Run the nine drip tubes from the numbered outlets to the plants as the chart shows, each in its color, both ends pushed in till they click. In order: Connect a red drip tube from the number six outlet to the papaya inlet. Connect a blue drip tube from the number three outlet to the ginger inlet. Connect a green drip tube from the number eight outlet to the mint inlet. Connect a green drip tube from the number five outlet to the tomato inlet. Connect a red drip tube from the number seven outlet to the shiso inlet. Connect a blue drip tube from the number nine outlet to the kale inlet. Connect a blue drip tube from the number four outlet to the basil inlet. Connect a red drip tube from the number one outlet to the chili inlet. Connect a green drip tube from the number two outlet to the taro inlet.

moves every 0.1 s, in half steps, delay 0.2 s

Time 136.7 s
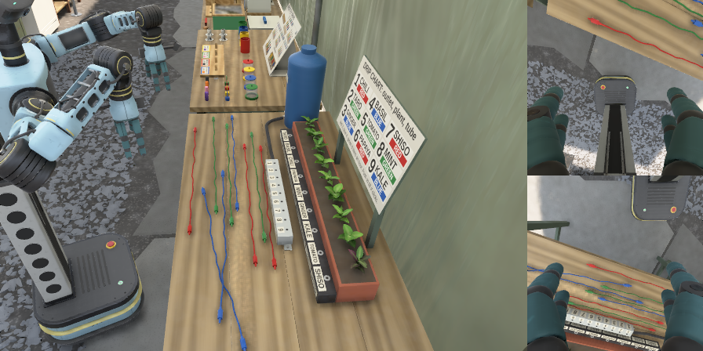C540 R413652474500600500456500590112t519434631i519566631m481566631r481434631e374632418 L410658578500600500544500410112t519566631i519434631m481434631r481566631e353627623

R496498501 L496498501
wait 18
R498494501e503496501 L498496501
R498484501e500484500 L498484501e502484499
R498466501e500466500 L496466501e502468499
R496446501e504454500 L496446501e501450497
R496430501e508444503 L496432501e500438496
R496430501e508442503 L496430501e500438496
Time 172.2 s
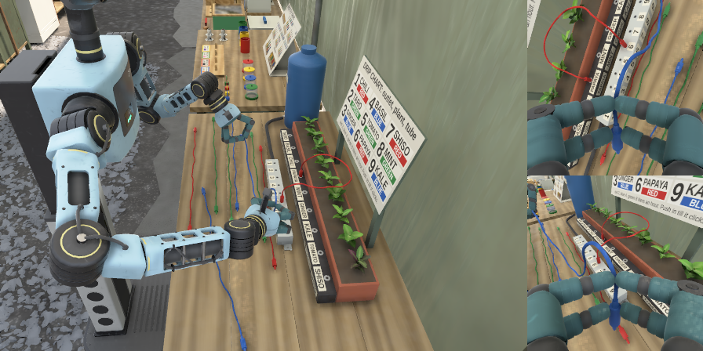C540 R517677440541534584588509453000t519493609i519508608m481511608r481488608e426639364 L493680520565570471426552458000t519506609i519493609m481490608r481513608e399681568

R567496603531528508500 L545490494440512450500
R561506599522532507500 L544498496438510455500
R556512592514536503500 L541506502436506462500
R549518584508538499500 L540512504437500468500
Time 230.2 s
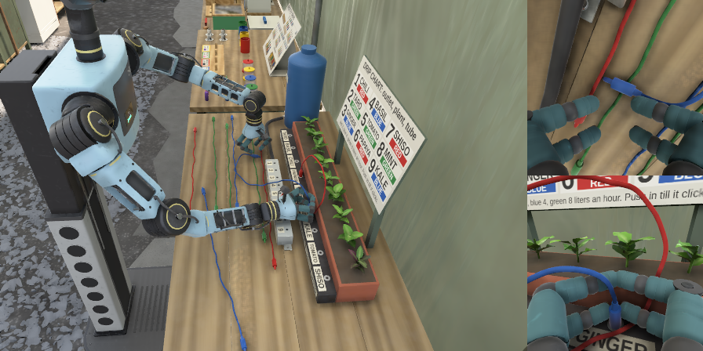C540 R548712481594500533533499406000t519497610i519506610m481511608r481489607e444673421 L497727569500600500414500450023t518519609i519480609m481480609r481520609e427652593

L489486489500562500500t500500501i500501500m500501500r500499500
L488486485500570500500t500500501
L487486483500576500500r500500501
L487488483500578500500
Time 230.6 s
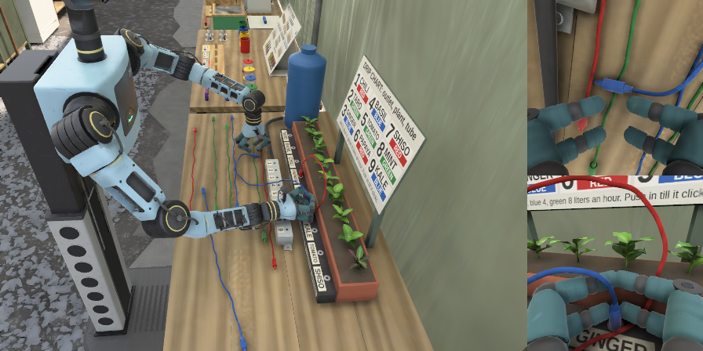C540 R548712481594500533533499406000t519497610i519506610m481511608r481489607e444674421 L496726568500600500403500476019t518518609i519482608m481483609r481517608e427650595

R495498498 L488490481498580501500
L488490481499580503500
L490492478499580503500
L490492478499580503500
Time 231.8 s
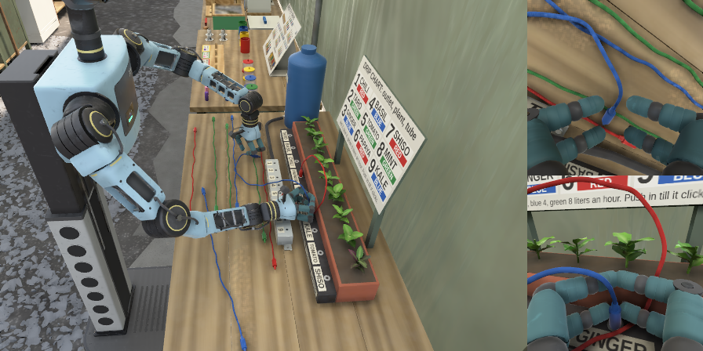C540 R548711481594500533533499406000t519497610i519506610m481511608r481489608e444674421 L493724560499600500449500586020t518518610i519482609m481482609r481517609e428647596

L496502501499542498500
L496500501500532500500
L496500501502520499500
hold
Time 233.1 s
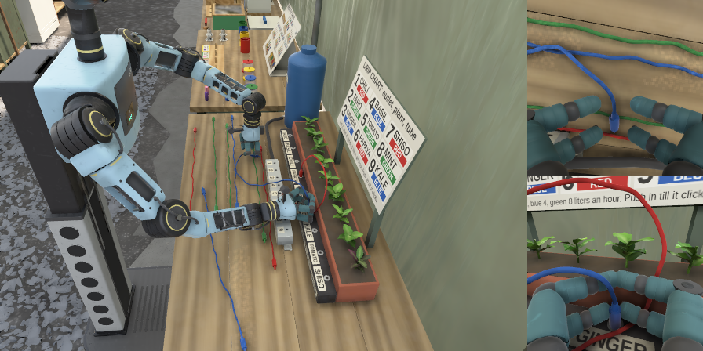C540 R548711481594500533533499406000t519497610i519506610m481511608r481489607e444674421 L492725561487599497476500597027t518522609i519479609m481479609r481522609e434648592

L497512497492498531500
L492518495
L490520495
L490516497
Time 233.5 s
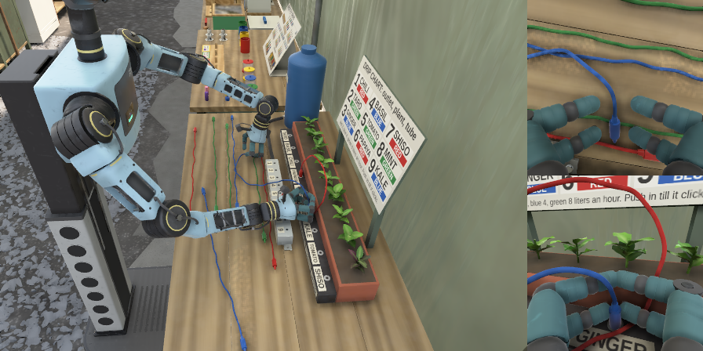C540 R548711481594500533533499406000t519497610i519506610m481511608r481489607e444674421 L492727561467594491475500597027t518522609i519478609m481478609r481522609e440650584

hold
hold
hold
Lt500495500i500505500m500505500r500495500
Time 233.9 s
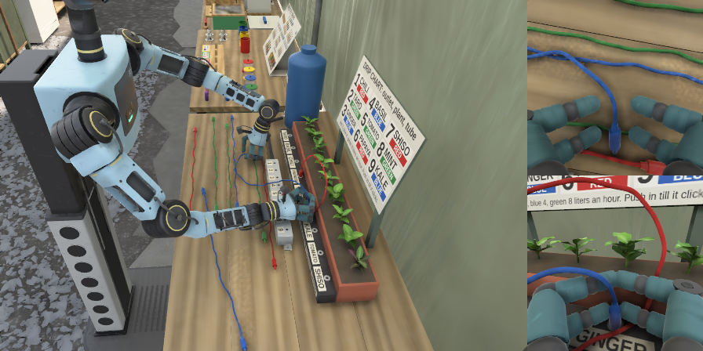C540 R548711481594500533533499406000t519497610i519506610m481511608r481489607e444674421 L491730560465593491475500597027t518522609i519478609m481478609r481522609e441651583

hold
Lt500495500i500505500m500505500r500495500
Lt500495500i500505500m500505500r500495500
Lt500495500i500505500m500505500r500495500
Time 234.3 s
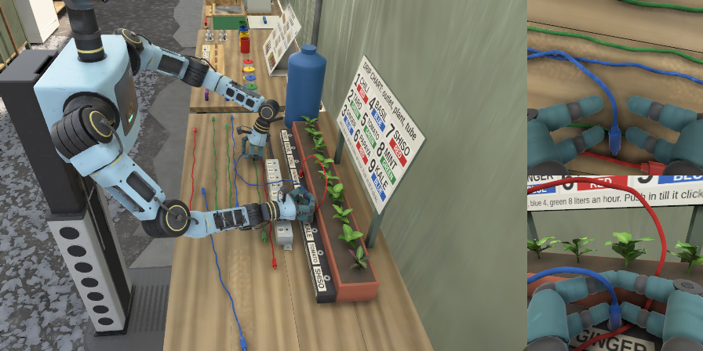C540 R548711481594500533533499406000t519497610i519506610m481511608r481489607e444674421 L491730560465593491475500597018t518517609i519483609m481482609r481518609e440651583

Lt500495500i500505500m500505500r500495500
Lt500495500i500505500m500505500r500495500
Lt500495500i500505500m500501500r500499500
Lt500495500i500505501
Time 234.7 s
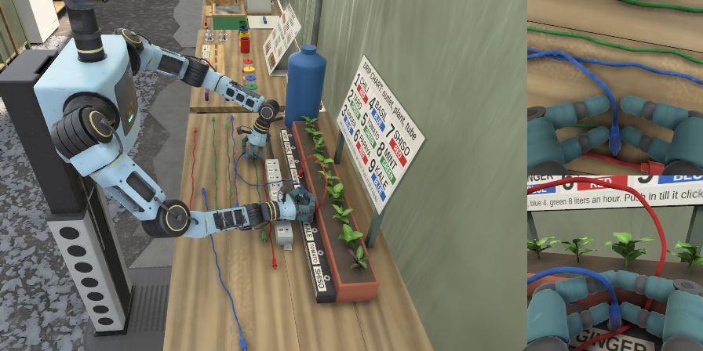C540 R548711481594500533533499406000t519497610i519506610m481511608r481489607e444674421 L491730560465593491475500597007t518511609i519488609m481487610r481513610e440651583

Lt500495500i500505500m500499499r500500499
Lt500494499i500505499m500500499r500500499
Lt500498498i500502498m500503498r500497498
Lt500496496i500506496m500507497r500494497
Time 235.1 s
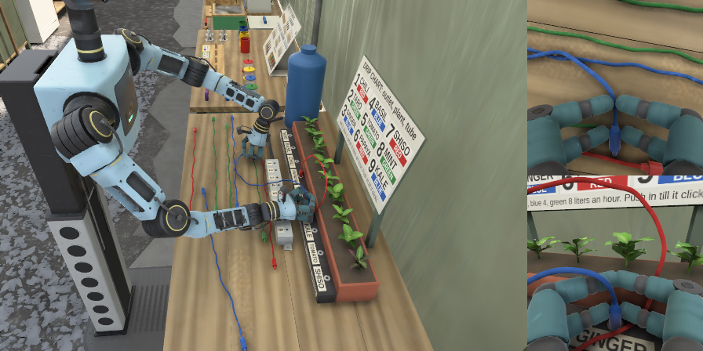C540 R548711481594500533533499406000t519497610i519506610m481511608r481489607e444674421 L491730560465593491475500597001t519507611i519491611m481486609r481514610e440651583

Lt500494494i500509493m500509495r500491495
Li500510493m500509494r500491494
hold
L497496497
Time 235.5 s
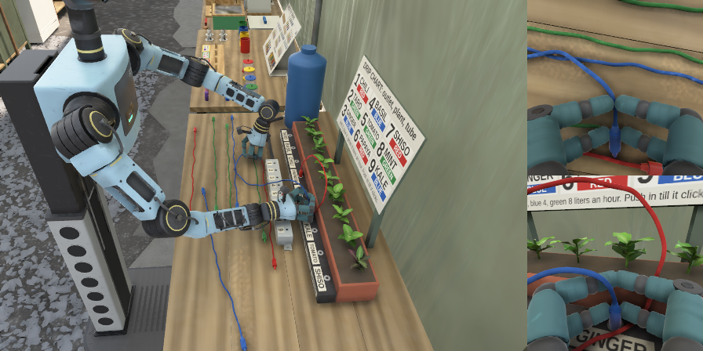C540 R548711481594500533533499406000t519497610i519506610m481511608r481489607e444674421 L491730560465593491475500597000t519507610i519491609m481488609r481512609e440651583

L497490497
L497480499
L497462499
L497450499
L497456499
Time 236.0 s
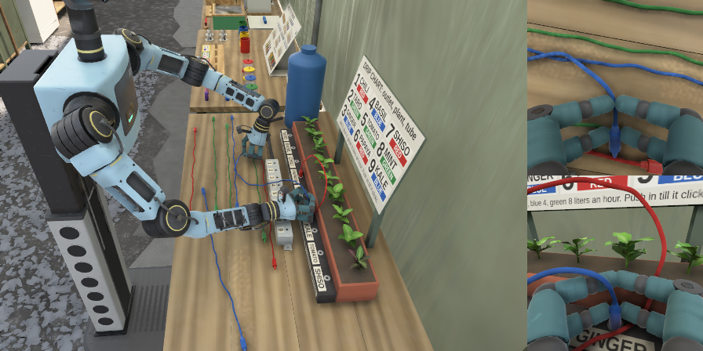C540 R548711481594500533533499406000t519497610i519506610m481511608r481489607e444674421 L491727560465593491475500597000t519507610i519491609m481488609r481512609e440650584

hold
hold
hold
hold
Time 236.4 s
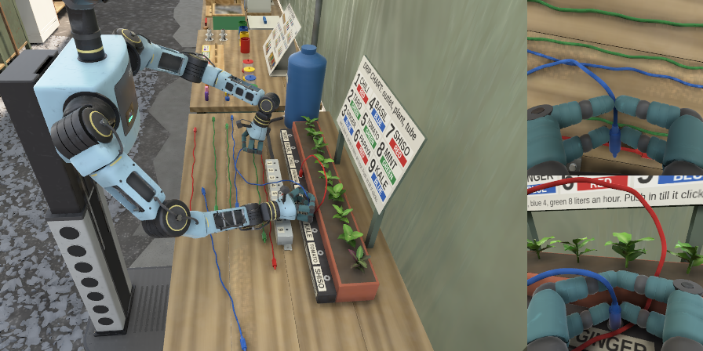C540 R548711481594500533533499406000t519497610i519506610m481511608r481489607e444674421 L491722560465593491475500597000t519507610i519491609m481488609r481512609e439648586

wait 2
Ri500482483 L497478499
Rt500506493i500488488m500489491r500510492 L499458498500496500500
Rt500494497i500502495m500500497r500500498 L502430495496482500500
Rt500487499i500512498m500507500r500493501 L505412492493464498500e490470530
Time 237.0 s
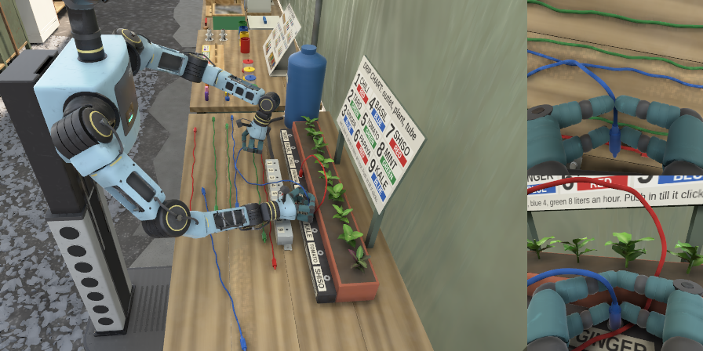C540 R548711481594500533533499406000t519497609i519506610m481511609r481488608e444674421 L491720560465593491474500597000t519507610i519491609m481488609r481512609e439648587

Rt500488500i500513500m500508500r500493501 L513394489489446498500
Rt500487501m500508501r500493502 L520384486487436499500
Rt500494501i500505501m500507501r500494501 L530380484485428499500
Rm500505501r500496501 L539380483483426500500
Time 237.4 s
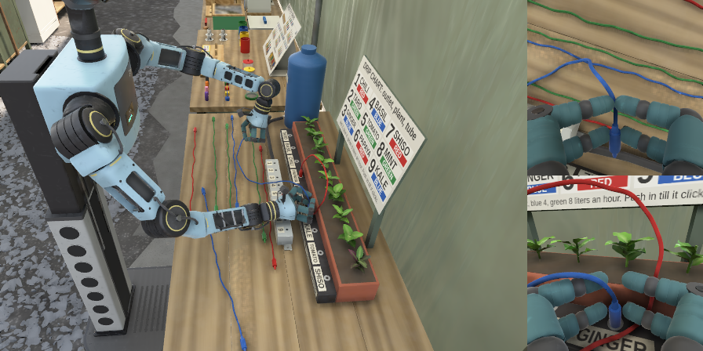C540 R548711481594500533533499406018t519483608i519517609m481517608r481482609e444674421 L493706559470593479453505588000t519507610i519491609m481488609r481512609e437643592

Rt500501500m500504501 L547384482482424498500
Rt500501500 L554388484481424496500
L560396484481426496500
L565402484480426497500
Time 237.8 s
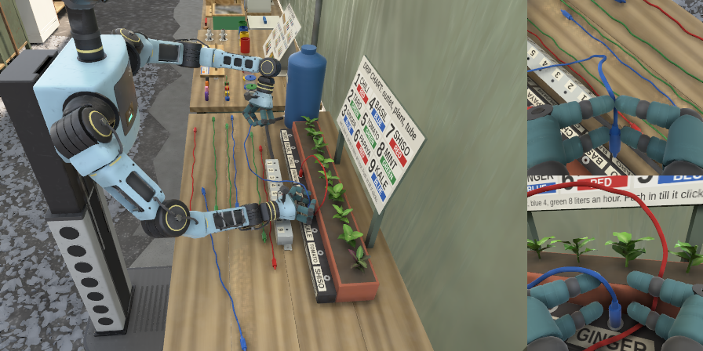C540 R548712481594500533533499406022t519481609i519519609m481521608r481479609e444673421 L500688556483591462423512563000t519507610i519491609m481488609r481512609e435639595

Rm500501502r500500501 L572408486479426495500e506478504
L576414486479426495500
Rm500500502r500501500 L581420489478426493500
L583424488476426494500
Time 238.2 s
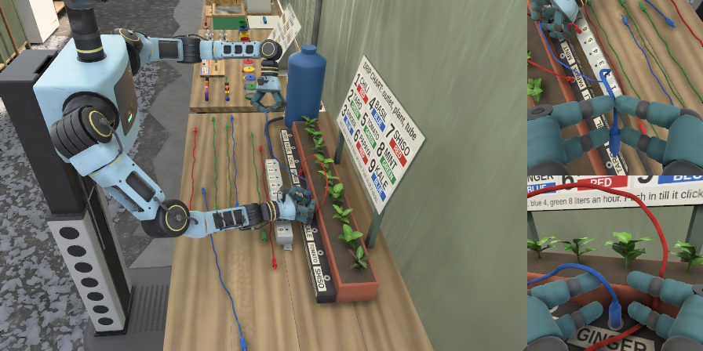C540 R548712481594500533533499406022t519481609i519519609m481521609r481479610e444674421 L512673554502587450405518527000t519507610i519492609m481488609r481512609e436636596

L586432491476426494500
Rm500500501r500501499 L589440492477426496500
L592446493477426496500
L590454496477426496500
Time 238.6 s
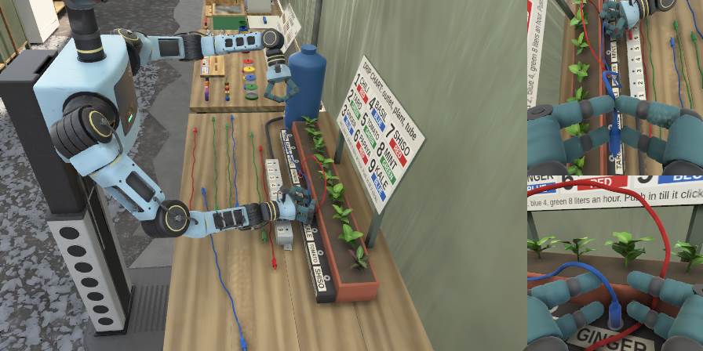C540 R548712481594500533533500406022t519481609i519519609m481520610r481480609e444674421 L525663552525580445403520486000t519507610i519492609m481488609r481512609e438634595

L591458498477426496500
Rm500501500 L588466501477426496500
Rm500500499 L584472502477428496500
L577478505480432497500
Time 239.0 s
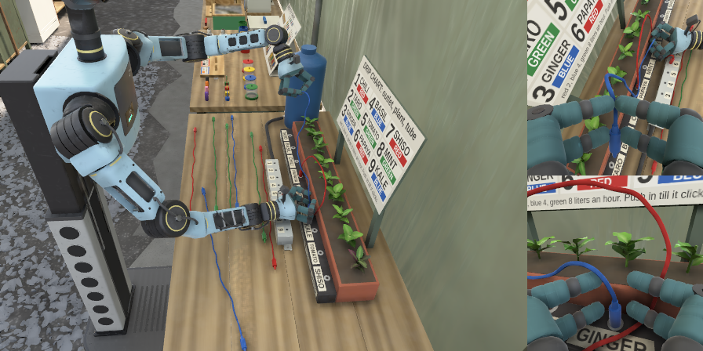C540 R548712481594500533533500406022t519481609i519519609m481519610r481481609e444674421 L540656552546573450416517448000t519507610i519492609m481488609r481512609e441634592

L566486505481440496500
L553490505486450497500e519494482
L540494504490460497500
L529496504493470498500
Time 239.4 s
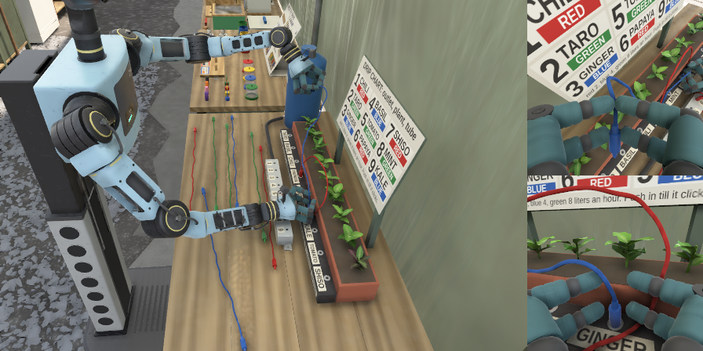C540 R548712481594500533533500406022t519481609i519519609m481519609r481481609e444674421 L552653554561568460438510422000t519507610i519492609m481488609r481512609e444633589

Rr500501500
L507500502497490499500
L502500499
hold
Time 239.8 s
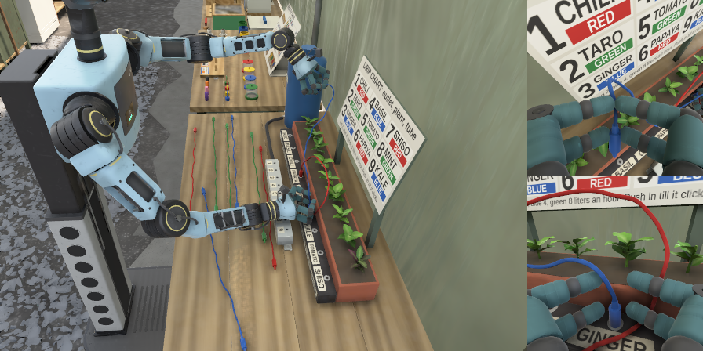C540 R548712481594500533533500406022t519481609i519519609m481519609r481481609e444673421 L556653554566567466448508415000t519507609i519492609m481488609r481512609e446633588

hold
hold
Rr500499500
hold
Rr500499500
Rr500499500
Rm500501501r500499501
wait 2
R494498496t500497500i500503500m500504500r500496500 L506498481495504498500
R490498495m500505500 L513498461489510493500
